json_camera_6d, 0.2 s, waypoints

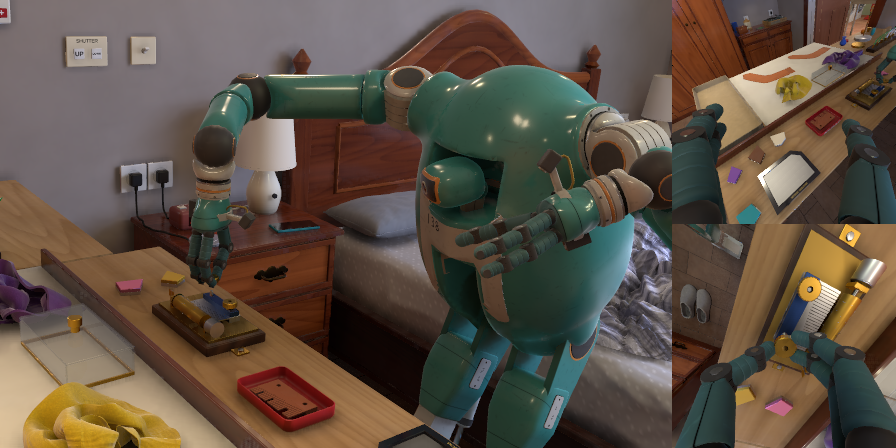R -222 91 1444, -7 95 30, -41 24 -88, 14, tips 0 -17 145, 12 16 146, -12 14 146. L 173 30 990, -93 36 3, -2 -15 99, 126, tips 0 75 145, 12 -74 147, -12 -74 147. Base. Camera 630, 7 -95 -31
{"right": {"position": [-0.222, 0.091, 1.444], "rotation": [0.910, 0.180, -0.374, -0.410, 0.245, -0.879], "gripper": 0.014, "thumb": [0.000, -0.017, 0.145], "index": [0.012, 0.016, 0.146], "middle": [-0.012, 0.014, 0.146]}, "left": {"position": [0.173, 0.030, 0.990], "rotation": [-0.357, -0.923, -0.143, -0.020, -0.145, 0.989], "gripper": 0.126, "thumb": [0.000, 0.075, 0.145], "index": [0.012, -0.074, 0.147], "middle": [-0.012, -0.074, 0.147]}, "base": [0.000, 0.000, 0.000]}

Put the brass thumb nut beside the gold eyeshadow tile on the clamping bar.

{"right": {"position": [-0.221, 0.097, 1.444], "rotation": [0.939, 0.159, -0.305, -0.337, 0.258, -0.905], "gripper": 0.000, "thumb": [0.000, 0.002, 0.136], "index": [0.012, -0.001, 0.138], "middle": [-0.012, -0.002, 0.140]}, "left": {"position": [0.173, 0.030, 0.990], "rotation": [-0.357, -0.923, -0.143, -0.020, -0.145, 0.989], "gripper": 0.126, "thumb": [0.000, 0.075, 0.145], "index": [0.012, -0.074, 0.147], "middle": [-0.012, -0.074, 0.147]}, "base": [0.000, 0.000, 0.000]}
